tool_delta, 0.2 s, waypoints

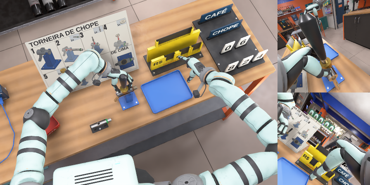R 182 1116 521, -33 91 24, -37 -36 86, 61, tips 13 -10 103, 13 89 104, 6 37 63. L -62 1208 471, 15 89 -44, -95 0 -32, 29, tips 13 -21 104, 18 -63 105, 4 -63 104. Base. Camera 2197, 0 94 35, 100 0 0

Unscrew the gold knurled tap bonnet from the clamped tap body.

R500500500t500500500i501500500m500500500 L500502500524500453483t501491498i500510498m500506499 B500500500
